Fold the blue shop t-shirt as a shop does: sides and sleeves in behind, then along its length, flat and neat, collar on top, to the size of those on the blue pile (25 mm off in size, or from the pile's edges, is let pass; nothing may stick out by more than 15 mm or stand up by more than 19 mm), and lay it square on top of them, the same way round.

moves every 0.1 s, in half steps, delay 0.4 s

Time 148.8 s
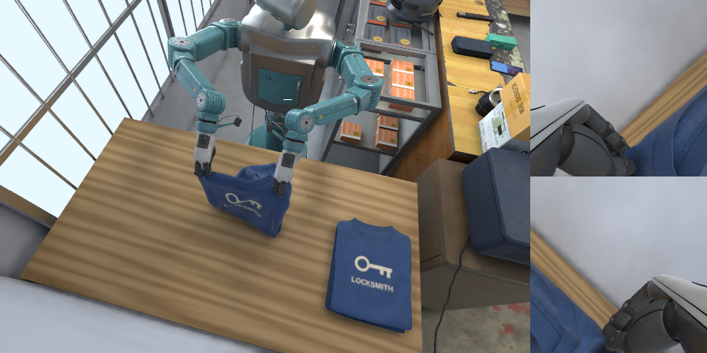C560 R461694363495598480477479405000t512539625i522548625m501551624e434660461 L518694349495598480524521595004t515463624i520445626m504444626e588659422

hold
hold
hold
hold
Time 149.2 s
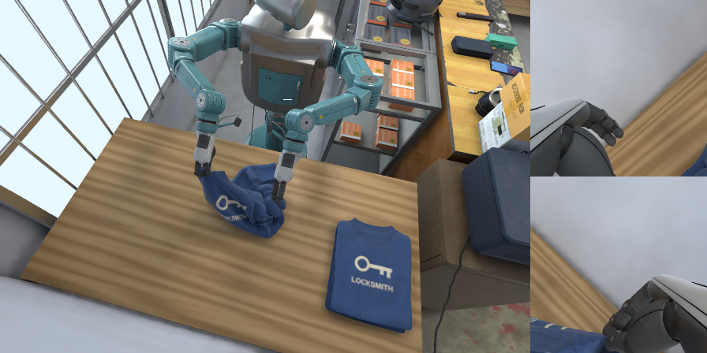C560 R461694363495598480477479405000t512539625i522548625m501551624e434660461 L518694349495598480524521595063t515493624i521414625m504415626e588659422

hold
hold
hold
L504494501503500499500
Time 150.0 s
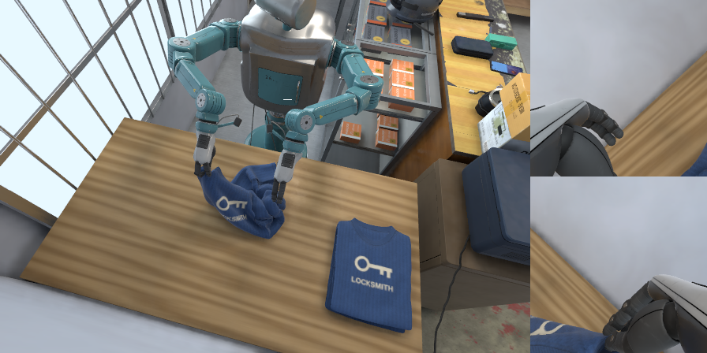C560 R461694363495598480477479405000t512539625i522548625m501551624e434660461 L518694349495598480524521595062t515492624i521414625m504415625e588659422

R491498501 L538464524515500495500
R486498503 L536470536515500495500
R480498503 L532480548514500497500
R475496506 L527492561511500498500e542480513
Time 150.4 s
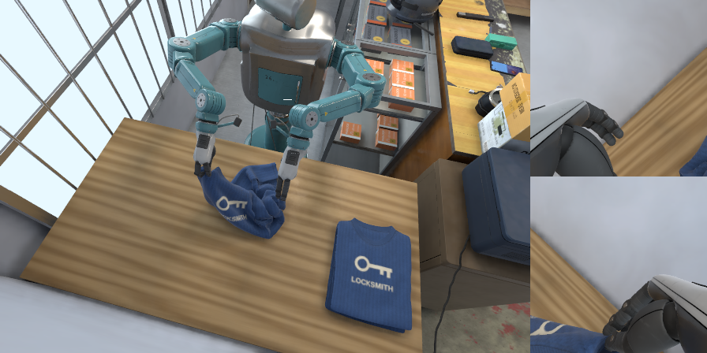C560 R461694363495598480477479405000t512539625i522548625m501551624e434660461 L522690351496599485524515596062t515492624i521414625m504415625e590657423

R473496505 L523504572512498496500
R468494505 L517518583514498497500
R466496507 L508528588514500497500
R466496507 L502536592514500497500
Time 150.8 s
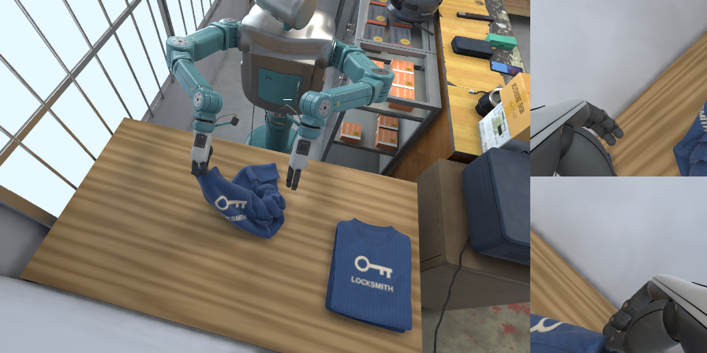C560 R458694364495598480477479405000t512539625i522548625m501551624e432660462 L530684359499600496524504597062t515492624i521414625m504415625e596653424

R468496507 L500540594514500497500
R468496505 L499542591513500498500e518504504
R471496504 L497542584511500498500e511500504
R473496505 L495538571510500497500e506500502
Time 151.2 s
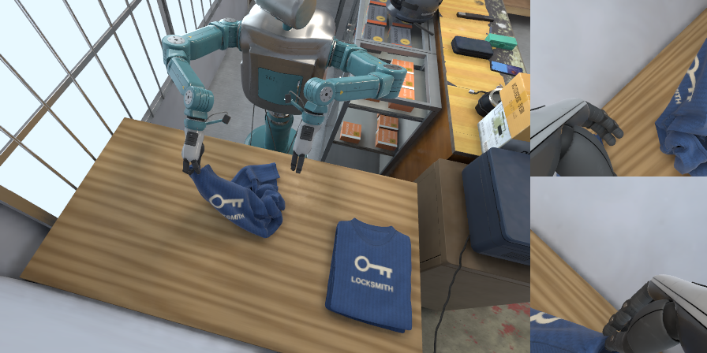C560 R451693365495598480477479405000t512539625i522548625m501551624e428660464 L533687376501600504524496597062t515492624i521414625m504415625e605652427

R477496504 L496530558507500498500
R484498503 L498520542506500500500
R491500501 L499512525504500499500
R496500501 L498506512
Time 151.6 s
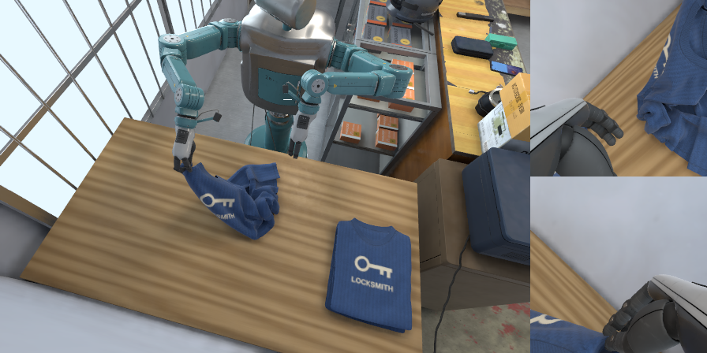C560 R445692366495598480477479405000t512539625i522548625m501551624e425661466 L533696396503599513523487596062t515492624i521414625m504415625e610652428

L499502504
hold
hold
hold
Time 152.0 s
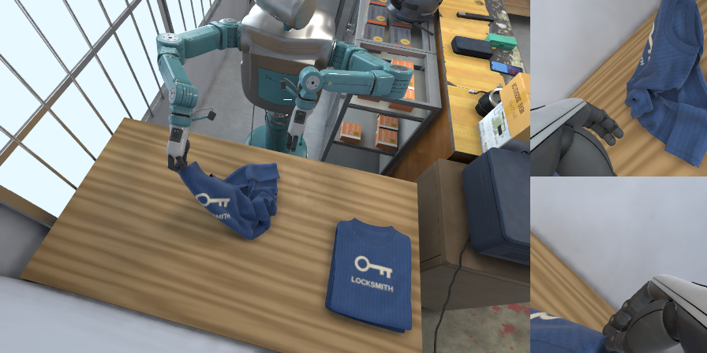C560 R441692367495598480477479405000t512539625i522548625m501551624e423661468 L533700406504599516523483596062t515492624i521414625m504415625e610653428

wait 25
L497506501t500499500i500501500m500501500
L496512501t500496500i500502500
L491520501497496501500t501487499i500508499m500505499
L489528502496494501500t500497500i500502500m500501500
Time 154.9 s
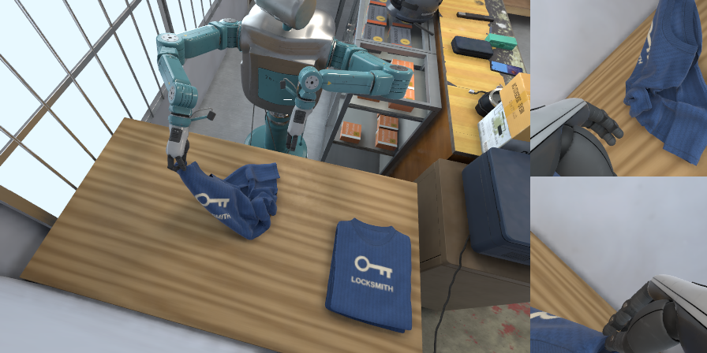C560 R441692367495598480477479405000t512539625i522548625m501551624e423661468 L533701406504598517523483596062t515492624i521414625m504415625e610653428

L486536503494494500500t500502500m500501500
L482544502494492500500
L480552503493490502500
L478556503491490501500e469512486
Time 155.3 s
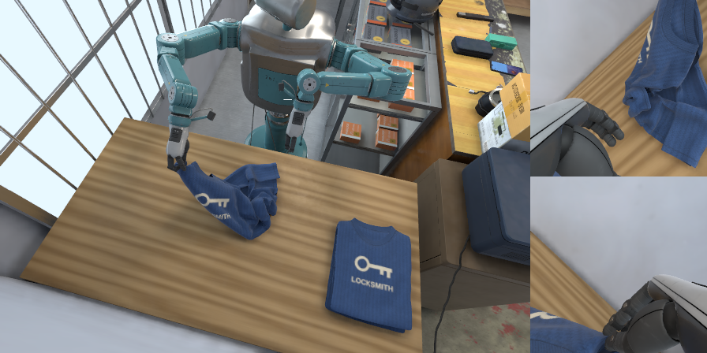C560 R441692367495598480477479405000t512539625i522548625m501551624e423661468 L531704406504599516522484596051t516485624i521419625m505417625e609654427

L478560503491490501500
L478564503491488501500
L478568503490488503500
L478570503489488502500
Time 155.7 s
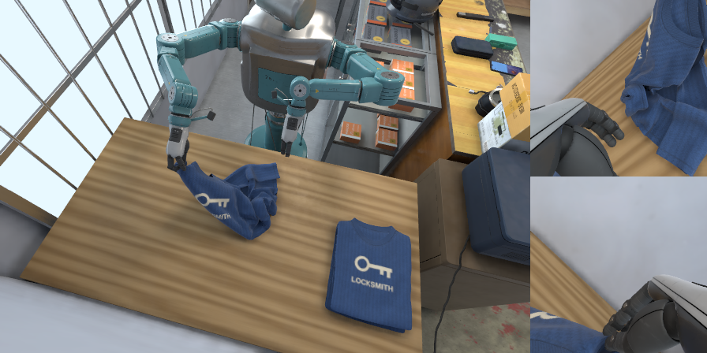C560 R441692367495598480477479405000t512539625i522548625m501551624e423661468 L528714407502599511515489598056t515489624i521418625m505417625e605657425

L480572503489488500500
L482572504491488501500e452536491
L484570503493490502500
L487566502494492500500
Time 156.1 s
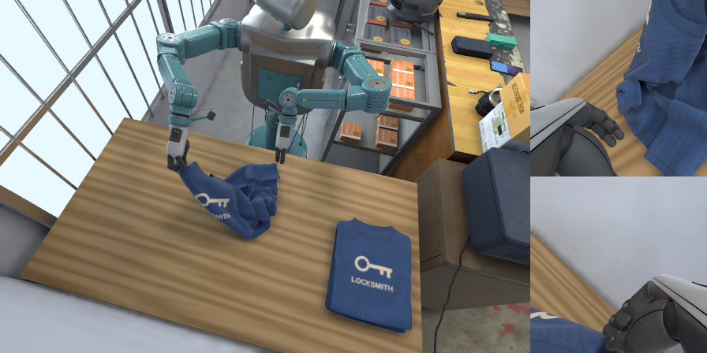C560 R441692367495598480477479405000t512539625i522548625m501551624e423661468 L523728407501600504507496600056t515489624i521418625m505417625e597662422

L489562500496494501500
L489556500496496501500
L491548501
L494538500498496499500e478522501
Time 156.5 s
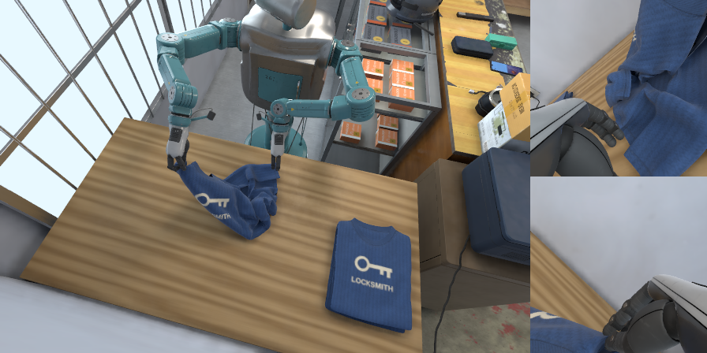C560 R441692367495598480477479405000t512539625i522548625m501551624e423661468 L519743407500600498499502600056t515489624i521418625m505417625e587670420

L496528501e485512501
L496516501497498501500
L497508501
hold
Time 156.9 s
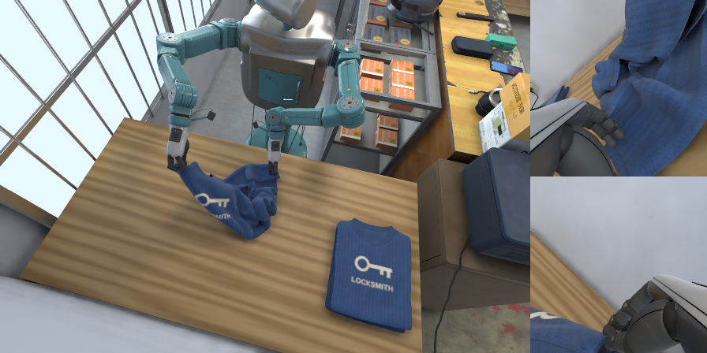C560 R441692367495598480477479405000t512539625i522548625m501551624e423661468 L517755407501600496496504600056t515489624i521418625m505417625e582679419

hold
hold
Lm499499500
hold
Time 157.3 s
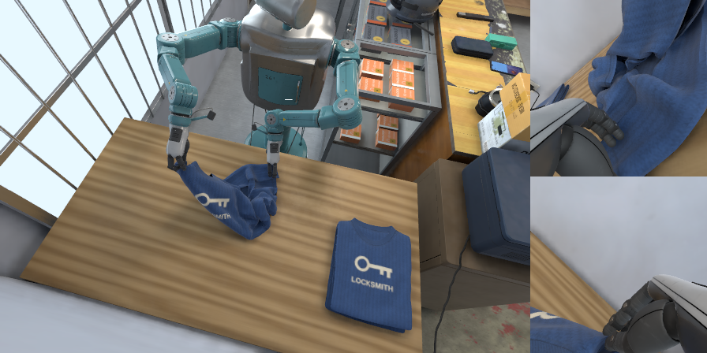C560 R441692367495598480477479405000t512539625i522548625m501551624e423661468 L516757407500600494494506600056t515489624i521417625m504417625e579681419

Li501499500
Lt501501500
hold
Lm500500501
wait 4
L503506499t501495500i500505500m500505500
L501506496
L502506494i500505500m500505500
L502506494t500495500i500505500m500505500
L502506494i500505500m500505500
L502506494t500496500i500505500m500505500
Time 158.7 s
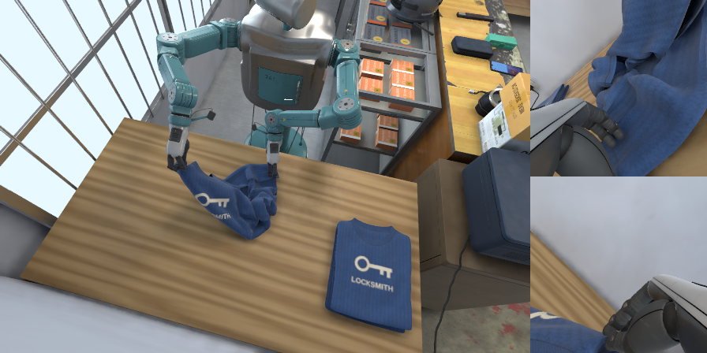C560 R441692367495598480477479405000t512539625i522548625m501551624e423661468 L516757407500600494495506600054t515488624i521419625m504419625e579681419

L502506494t500496500i500505500m500505500
L502506494t500496500i500505500m500505500
L502506494t500496500i500506500m500505500
L502506494t500495500i500506500m500505500
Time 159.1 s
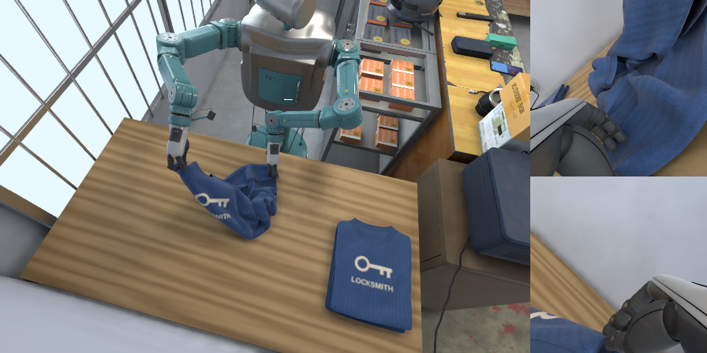C560 R441692367495598480477479405000t512539625i522548625m501551624e423661468 L516757405500600494494506600045t515484624i521424626m504424625e580681419

L501506496i500506500m500504500
L501506496t500495500i500506500m500504500
L501506496t500495500i500506500m500504501
L501506496t500495500i500507500m500504501
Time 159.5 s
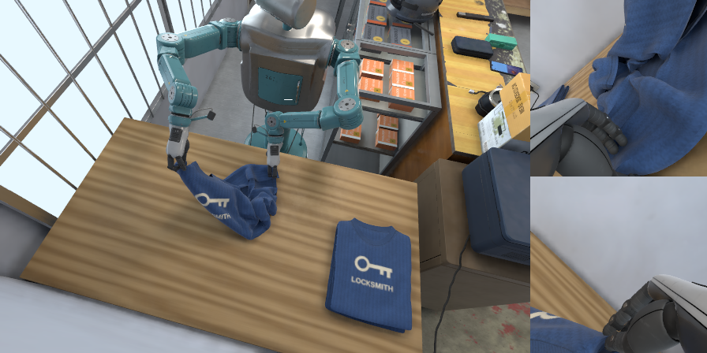C560 R441692367495598480477479405000t512539625i522548625m501551624e423661468 L516757404500600494494506600036t515481624i521430626m504430625e580681419

L501506496t500495500i500507499m500504500
L501506496t500495500i500508499m500505500
L501506496t500495500i500507499m500505500
L501506496t500495500i500506500m500504501
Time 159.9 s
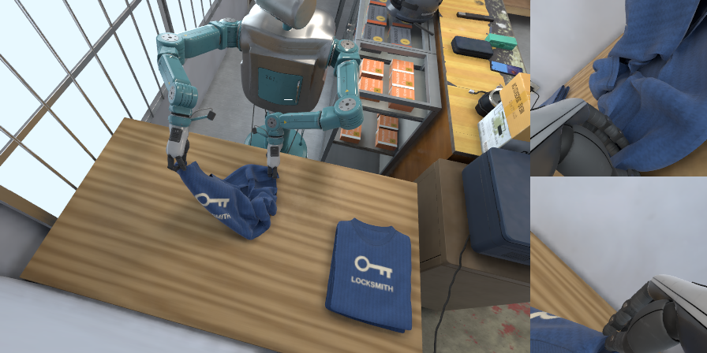C560 R441692367495598480477479405000t512539625i522548625m501551624e423661468 L516757403500600494494506600025t515476624i521436626m504435625e581681419

L501506496t500494500i500506500m500504501
L501506496t500494499i500506499m500505500
Lt500493500i500507499m500505500
L502508501t500497500i500507499m500505500
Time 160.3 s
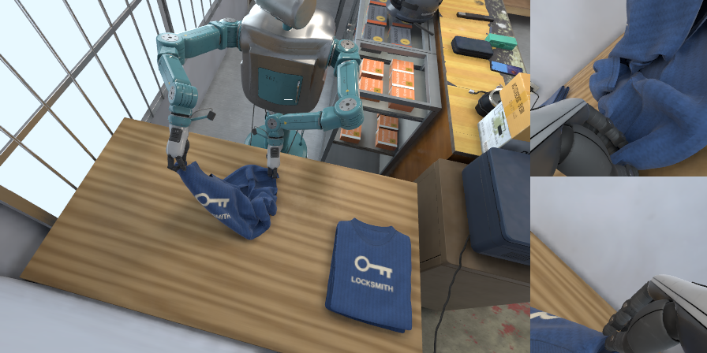C560 R441692367495598480477479405000t512539625i522548625m501551624e423661468 L516757401500600494494506600013t515471625i521442626m504441625e581681419

Lt500497499i499507498m500501500
Lt502479493i498512495m501506497
Lt504465486i497520491m501510495
Lt506455478i497526486m501514493
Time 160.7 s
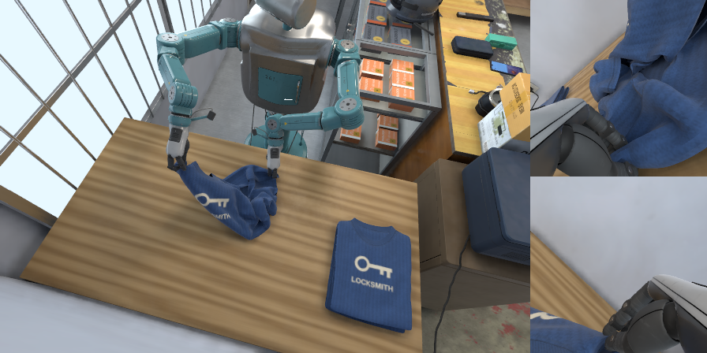C560 R441692367495598480477479405000t512539625i522548625m501551624e423661468 L516757401500600494494506600008t515470626i522447626m504446626e581681419

Li497526485
Li497526485
Lt506456477
Lt506456477i497527485
hold
